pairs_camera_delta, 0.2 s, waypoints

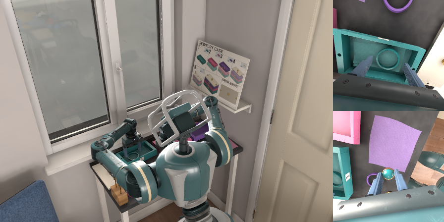R -2 271 1756, 2 86 52, 86 25 -44, 32. L -206 251 1869, 2 85 52, -80 33 -51, 85. Base. Camera 1240, -2 -85 -52

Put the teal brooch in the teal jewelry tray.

R: position x=-22 y=-14 z=+24 rotation rx=-0.4 ry=+0.3 rz=+0.2 grip=-5 | L: position x=-16 y=-18 z=-44 rotation rx=+0.3 ry=+7.4 rz=+4.6 grip=-9 | base forward=+0 left=+0 turn_left=+0.0
